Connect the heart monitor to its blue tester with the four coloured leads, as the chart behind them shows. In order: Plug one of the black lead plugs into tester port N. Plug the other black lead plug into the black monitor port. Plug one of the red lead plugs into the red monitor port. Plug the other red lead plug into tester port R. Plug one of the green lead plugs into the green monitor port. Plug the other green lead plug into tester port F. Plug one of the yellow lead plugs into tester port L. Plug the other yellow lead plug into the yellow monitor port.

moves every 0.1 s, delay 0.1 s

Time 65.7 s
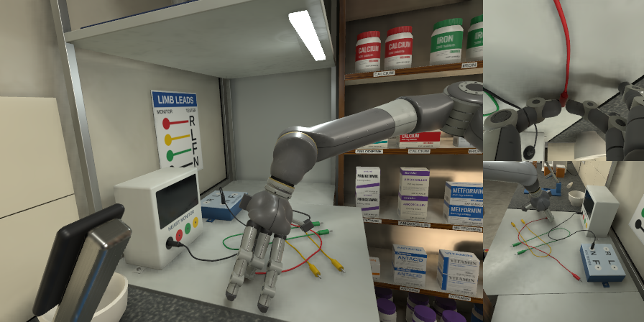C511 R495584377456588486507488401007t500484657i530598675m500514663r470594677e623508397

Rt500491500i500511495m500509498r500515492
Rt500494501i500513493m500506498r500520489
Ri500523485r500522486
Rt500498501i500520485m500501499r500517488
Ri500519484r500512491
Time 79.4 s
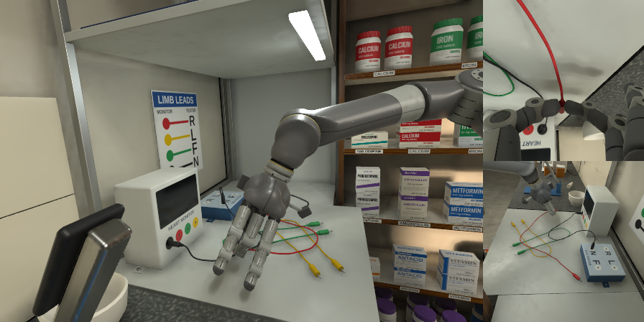C511 R492572380450586493495489401005t500483658i530603673m500511661r470601673e625502394

R473483524496514501500i500495502m500492496r500497501
R471498526495515501500t500506497i500497502m500491495r500496501
R471512525496513501500t500507496i500496501m500489494r500497501
R474521522497511501500t500508496i500497501m500488493
R478523516499507502500t500509495i500498501m500487492
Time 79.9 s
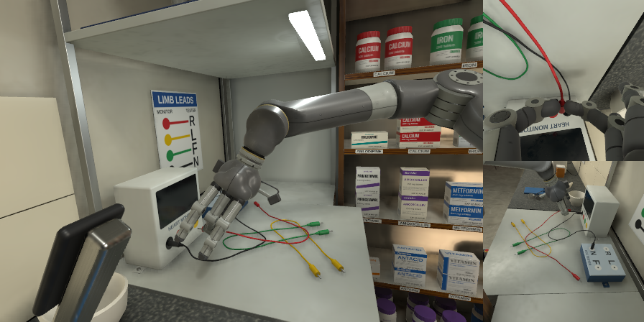C511 R476569393448585498471481406005t500483658i530597675m500511661r470595676e612502392

R482520511500504501500i500498501m500485491e484515506
R486513507500502501500e487512505
R489507505
R494501502t500507496m500489494r500499501
R499500501t500505497i500499500m500493496
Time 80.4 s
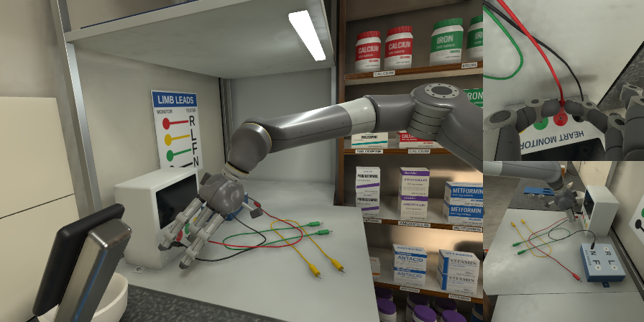C511 R468576398447585500466479408005t500483658i530595676m500511661r470595676e603508394

hold
hold
hold
R498498501500499499500t500506497i500502499m500491495r500502499
R495496503t500509495i500504498m500487492r500503498
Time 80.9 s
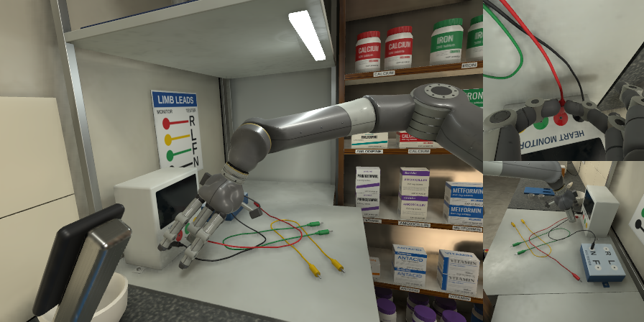C511 R468576398447585500466479408005t500483658i530594676m500511661r470594677e603508394

R494498503t500510494i500503499m500484491r500502499
R494500503i500501500
R494500503i500499501r500499501
R494499503t500511494i500498501
R494499502
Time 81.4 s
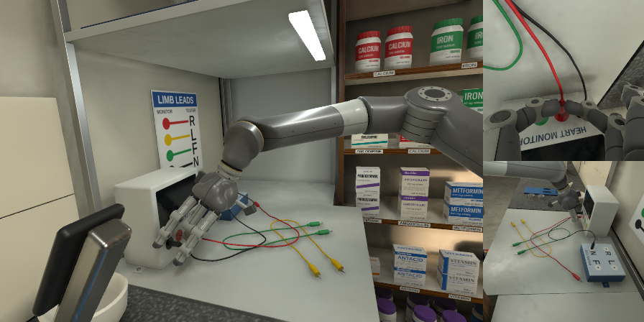C511 R464575400447585500467479408005t500483658i530596676m500511661r470596676e599509394

R494499502
R495500502t500511493m500483489r500499500
R495500502t500513492m500480487
Rt500515490m500477484
Rt500517489m500474482
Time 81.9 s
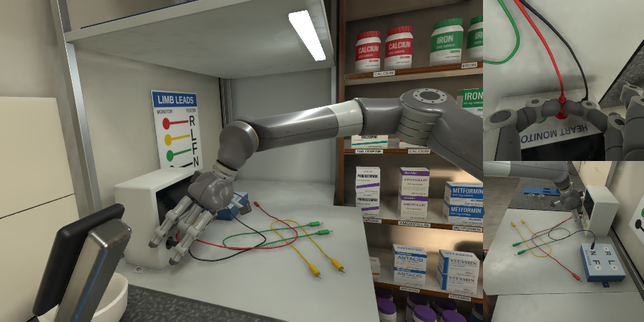C511 R462575401447585500467479408005t500483658i530595676m500511661r470594676e597510394

Rt500519488m500472479
Rt500520486m500469476
Rt500519487i500499500m500471478
R501500499t500516489m500475482
R505499498t500514490m500478485
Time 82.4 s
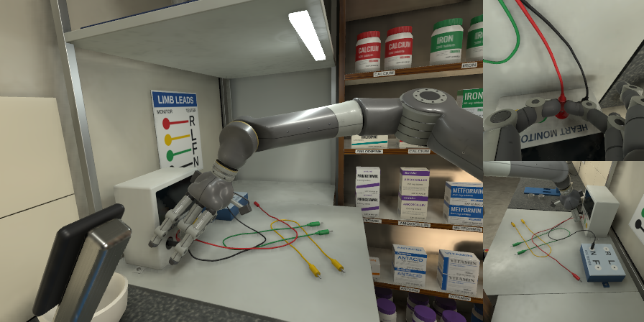C511 R462575401447585500467479408005t500483659i530594676m500511661r470594676e597510394

R512497496t500511493i500498501m500482489r500498501
R520495494499502499500t500508495i500495502m500488493r500494502
R528495495498509498500t500506496i500496502m500491495r500496502
R535499497498516496500i500499500r500499500e524477491
R538505499497521495500t500507496i500502499m500489494r500502499
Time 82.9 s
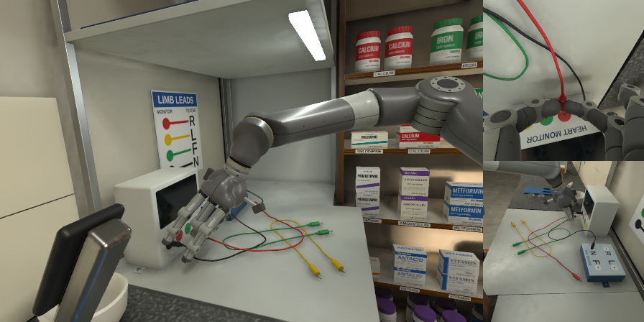C511 R472574399449586504458479412005t500483659i530590678m500511661r470591678e604504393

R536510500497523496500t500508495i500503499m500488493r500503499
R528514496498519497500i500503499m500487492
R521516491499513498500t500509494m500486491r500502499
R513516492499508498500t500510494m500484490
R507513494500504499500
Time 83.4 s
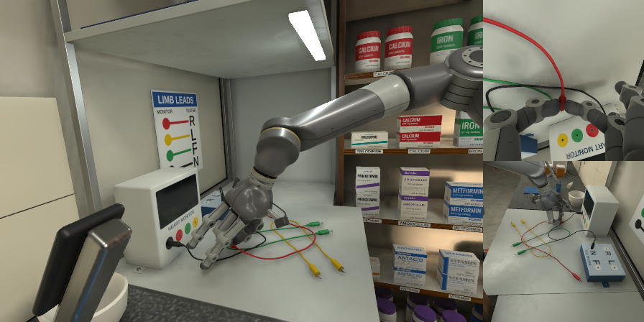C511 R488581397457589517430479432005t500483658i530593677m500511661r470594677e613492385

R502509496t500508495m500487492
R500506499t500506497m500491495
R500503500t500505497m500492495
hold
hold
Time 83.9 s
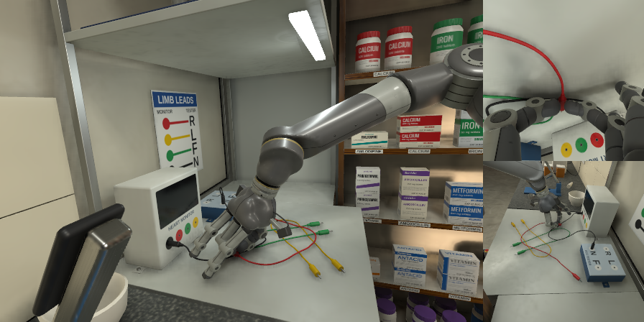C511 R489584396458589518428479434005t500483658i530594677m500511661r470594676e612492384

hold
Rt500504498m500494497
Rt500501499m500498499
Rt500499500m500501500
Rt500498500m500502500
Rt500496500m500504500
Rt500493500i500507497m500508500r500507497
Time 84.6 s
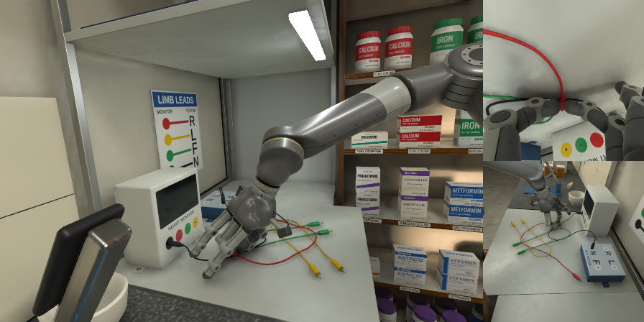C511 R489584396458589518428479433006t500483658i530594677m500512661r470594676e612492384

Rt500497500i500517491m500507499r500519490
Ri500517491m500504499r500520489
Ri500516490r500519488
Ri500515489r500514490
Ri500513490r500509492
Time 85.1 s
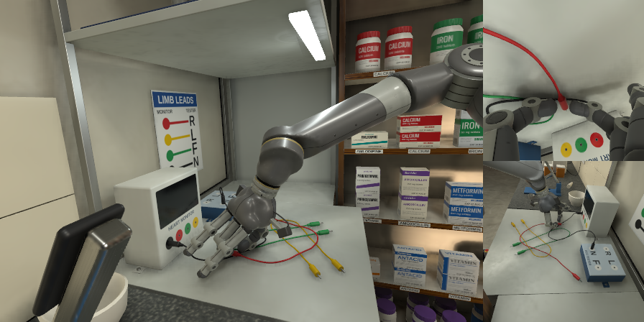C511 R489584396458589518428479433017t500478658i530611667m500519660r470615665e612492384

hold
Rr500504496
Rr500505496
Ri500501499
Rt500498500m500502500r500505496
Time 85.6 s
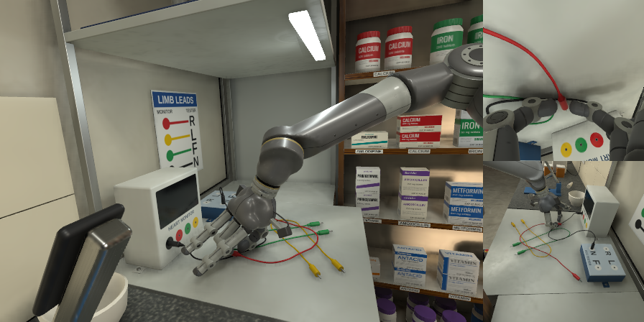C511 R489584396458589518428479433017t500478658i530624658m500519660r470621661e612492384

R501501500502499500500r500502498
R501501499504497500500
R501501497506495501500
R501502498508494501500r500502498e502495495
R502503498508495501500
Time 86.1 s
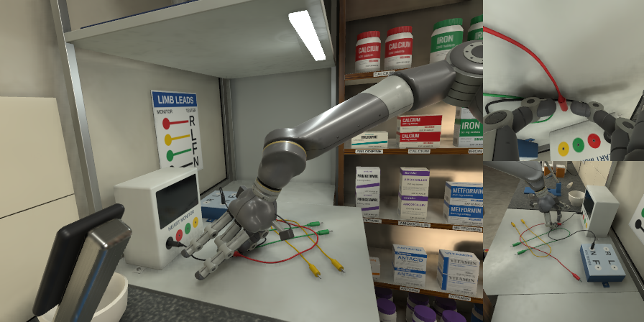C511 R490585395456588521432483429021t500477658i530625657m500521660r470623659e613490383

R501504498506496501500
R501504499
R501503500502499500500
hold
hold
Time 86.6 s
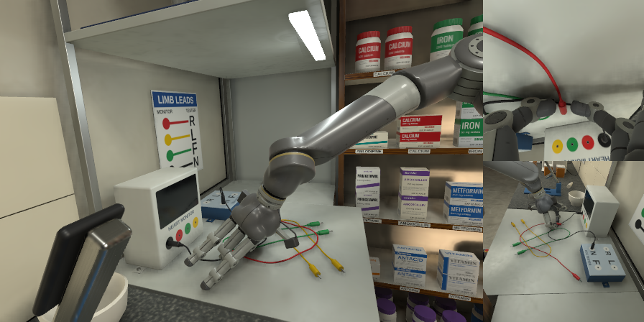C511 R490586395454585526436489424021t500477658i530625657m500521661r470623659e612488381

hold
Rt500505500m500494500r500502498
hold
hold
Rt500504500m500494499
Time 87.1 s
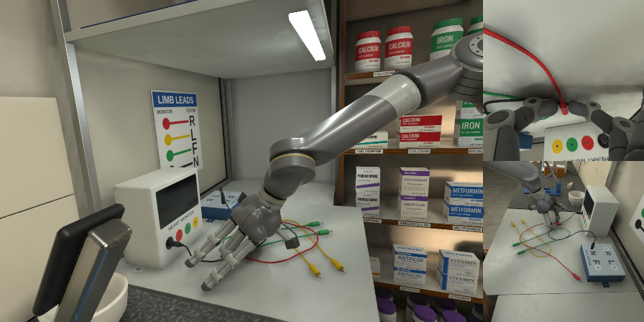C511 R490586395454585527437490423013t500480658i530625657m500516661r470622659e612488380

R500501499m500494499
Rt500503500m500495500
Rt500500499m500498499
R500501500t500504498i500496504m500493496r500500499
Rt500507496i500493506m500488493r500496503
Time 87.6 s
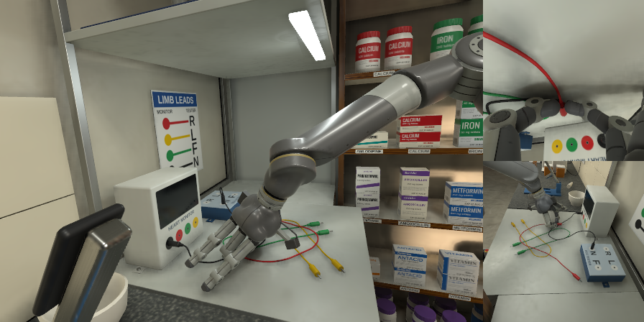C511 R490586394454585527437490423006t500482658i530625657m500512660r470622660e612488380

Rt500509496i500493506m500486492r500493506
Ri500492506r500493505
Ri500492506r500495504
Ri500492506r500496503
Ri500492506r500494504
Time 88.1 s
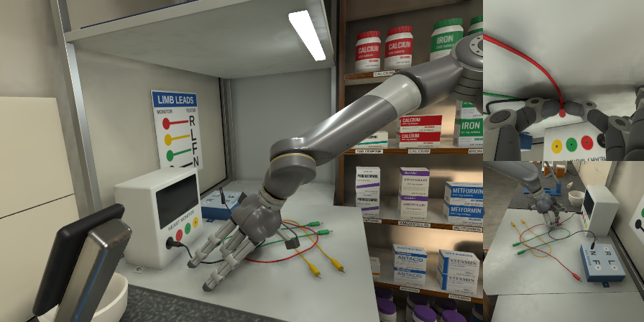C511 R490586394454585526437489423005t500483658i530618663m500511660r470611668e613488381

R500501501500500500500t500509495r500497502
R500500501
R500498501i500492506r500499501
R500493501
R500486501i500492505
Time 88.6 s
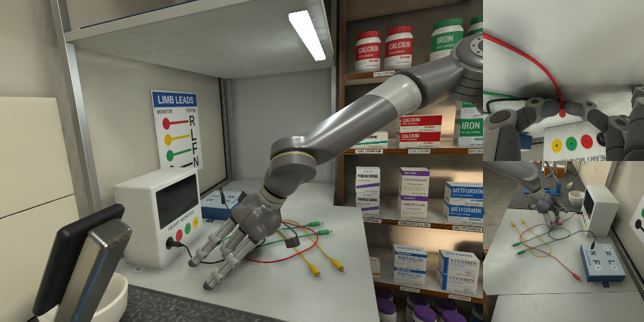C511 R490585394453585525437488423005t500483658i530613667m500511660r470607671e613488381

R498478500500499500500i500496503r500501499
R495469500499498500500t500508496i500497502m500488494r500501499
R491466502497496499500t500505497i500496502m500492496e505504506
R486468502493492499500t500506497i500499500m500490495r500497502
R481478504490488501500t500507496i500503498m500489494r500496502
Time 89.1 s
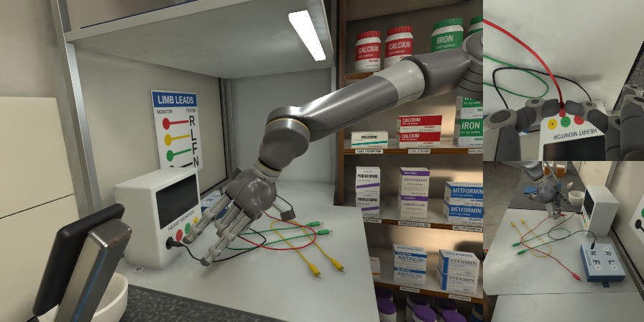C511 R487570394453586520441486421005t500483658i530602674m500511660r470607671e616487380

R478492504488485502500t500508496m500488493
R476507504488485502500t500509495m500486492
R476519506490486503500r500497502
R479522505493490503500r500496502
R483521505495494502500t500508496m500487493
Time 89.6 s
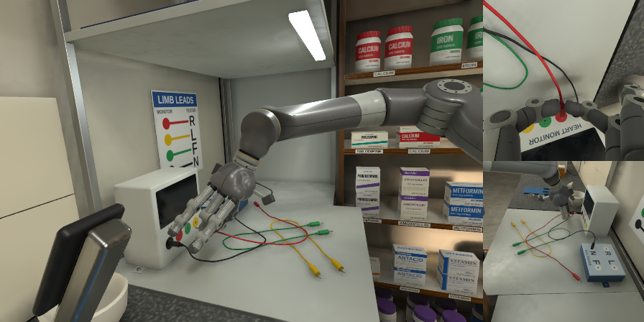C511 R475572396449585489464468413005t500483658i530605672m500511660r470602673e609506395

R486515505t500507496m500488493r500499500
R488507505500499501500t500505498m500492496r500498501
R492501503m500493496r500497501
hold
Rt500504497
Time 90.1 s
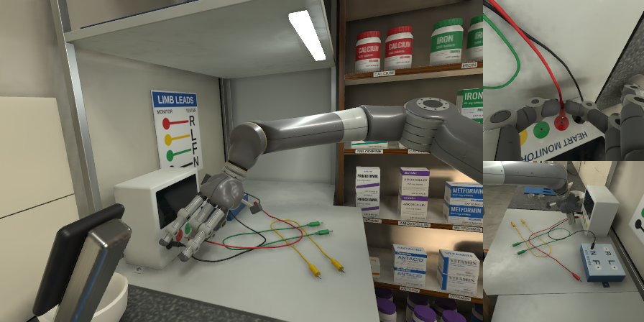C511 R468577398449584484468464412005t500483659i530605672m500511661r470597676e602515398

Rr500498501
R500500500
R499500501502500499500t500507496i500504497m500489494r500501499
R498498502506501498500t500510495m500485491
R497497501509501497500r500501499
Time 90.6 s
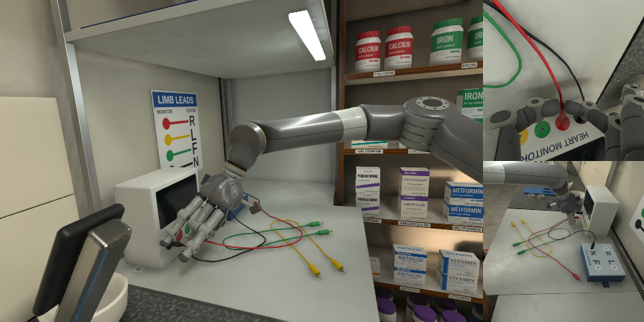C511 R468577399449585487467467411005t500483658i530605672m500511661r470595676e602514398

R497497500510501497500t500511494i500504497m500483490
R496499502507500497500t500510494i500504497m500484490r500499501
R495499502503500499500
R495500503
R496500502e495504501
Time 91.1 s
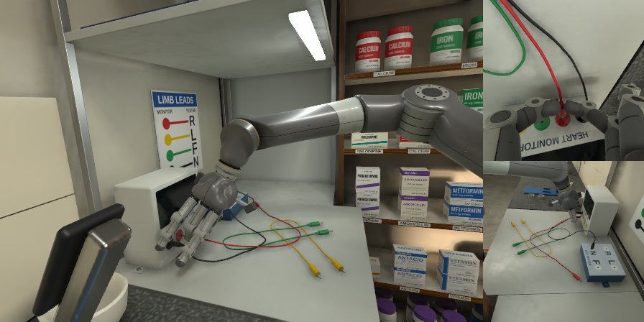C511 R466576400452588498466479409005t500483659i530602674m500511661r470596676e597508393

R495500501e495505501
R494499500e494503500
R495499501
R494499501t500512493m500481488
R493500501t500514492m500479486
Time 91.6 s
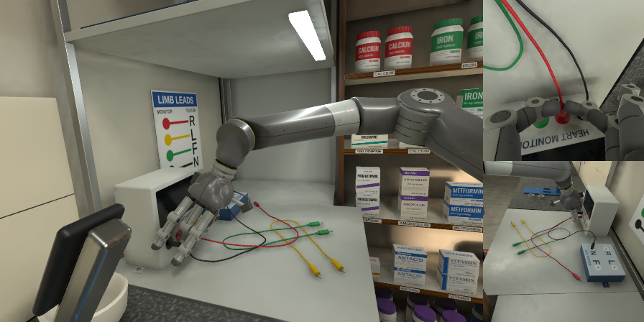C511 R464576401453588498465479409005t500483659i530602674m500511661r470595676e595510393

R494500501t500516490m500476483
R495499501t500518489m500473481
Rt500519487m500471478r500499500
Rt500520486m500470477
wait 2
R497499500t500511494i500503498m500483490
R498499500t500499500i500501500m500499500
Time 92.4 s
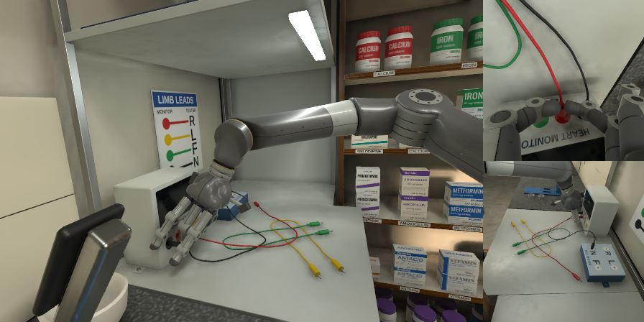C511 R463576401453588498465479409005t500483658i530602674m500511660r470594676e593510393

R499500500t500498500m500501500
R499500499t500497500m500503500
R501501499498499503500t500496500m500505500
R503501498495498507500m500505500r500502499
R506502499494498508500i500504498m500504500r500506498
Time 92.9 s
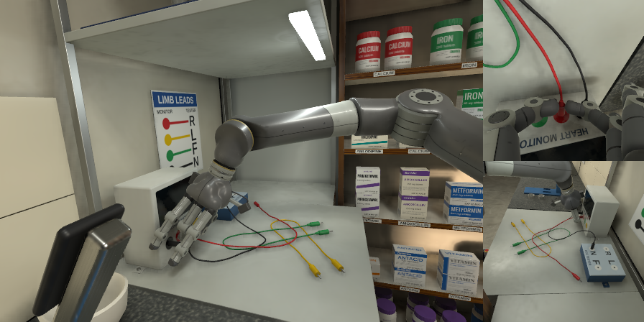C511 R462576400451587497466477409010t500480659i530602674m500513661r470594676e595511393

R505501499495498508500t500501500i500513491r500517491
R503501498i500515489m500501500r500520489
R501500499499499502500t500502500i500510493r500519487
R500500500i500514489r500513490
Rr500505496
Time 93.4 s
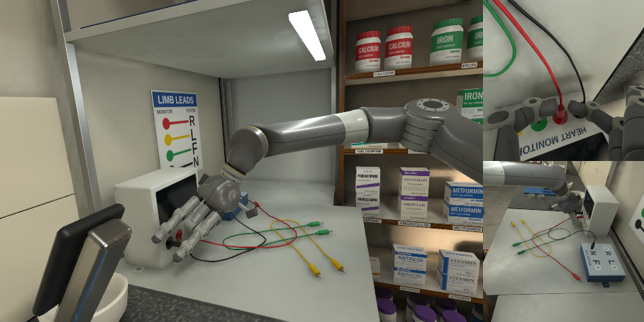C511 R464576399442581489472468410014t500480658i530613667m500517661r470616665e603516399

Ri500508493r500505495
Ri500504496r500505496
R501501500t500505499m500494499r500506494
R501502499
R501502499t500505500
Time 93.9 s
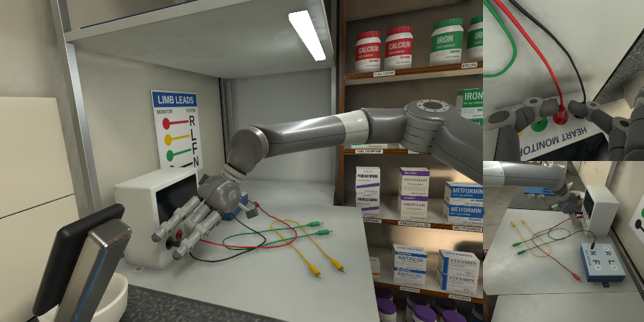C511 R464577400442581489472467410012t500481658i530621660m500516660r470620662e603516399

Rt500504500m500495500
Rt500504500m500495500
R500500500t500499500
R499500500t500506497i500503498m500491495r500504497
R498499501t500512492i500499501m500481487r500501500
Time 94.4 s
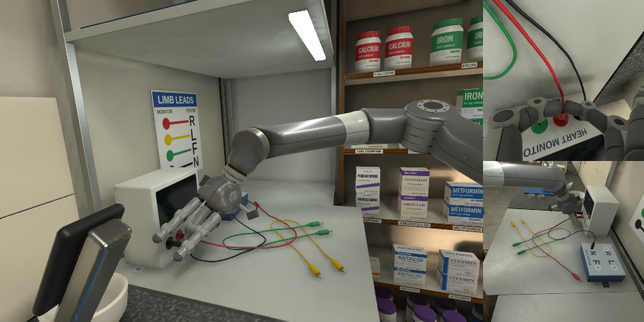C511 R465577399442581489472467410001t500486659i530620661m500510661r470619662e603516399

R497498502t500518488i500495504m500474480r500496503
R494498503t500518488i500492506m500473480r500492506
R491498503500500500500i500492506r500492506
R490498504t500518488i500492506m500473480r500496503
R490499505i500492505m500472480r500499501
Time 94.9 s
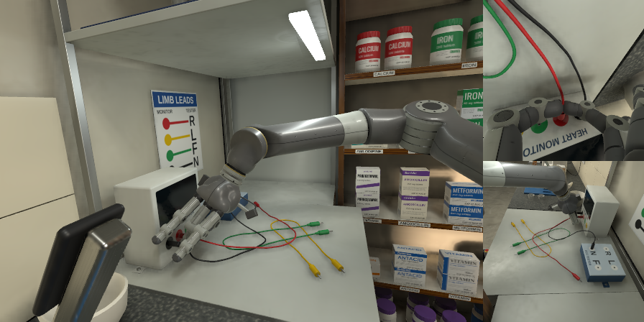C511 R464577400443581488472467410000t500488657i530614666m500508659r470610669e602516399

R492499504i500492505
R491499504
Ri500494503r500499500
R493499504t500516490i500498501m500475483r500501499
R496498502t500507495i500508495m500488492r500507494
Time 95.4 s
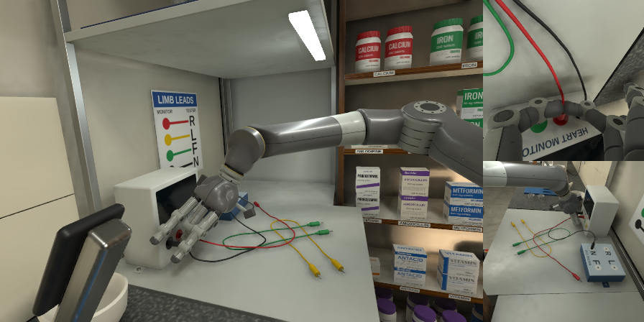C511 R463577400443581488471467410000t500488657i530604672m500508659r470608670e600517398

R499498501t500496500i500516489m500503500r500512491
R501498501t500493501i500520486m500509501r500513490
R501499500t500492501m500510502r500511491
Ri500508493m500509502
Rt500498501m500503501
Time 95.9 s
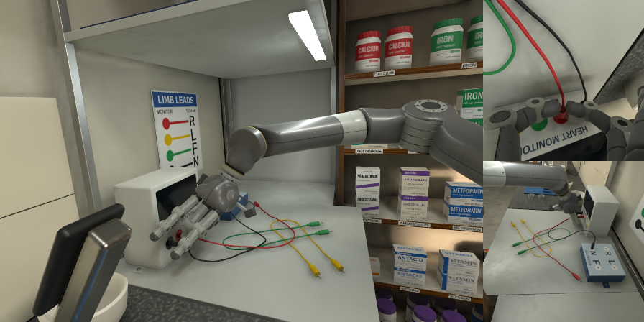C511 R463577400442581489472467410009t500482657i530621660m500515659r470622660e602516398

hold
hold
R503496501t500494500m500505500
R506491501e506499501
R510484502
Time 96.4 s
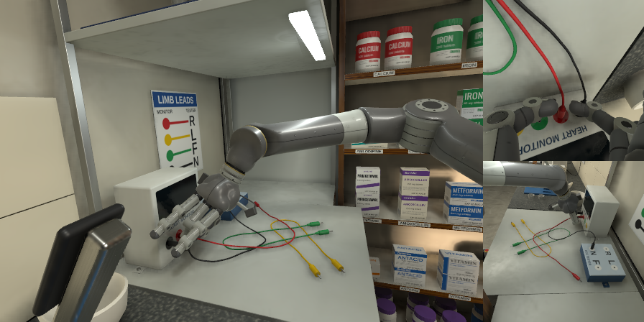C511 R464576400442581489472467410019t500478658i530624657m500520660r470625657e602516398

R514479504
R518474509
R520470515501501499500
R521472525502501498500
R521475533503501498500t500497500m500503500
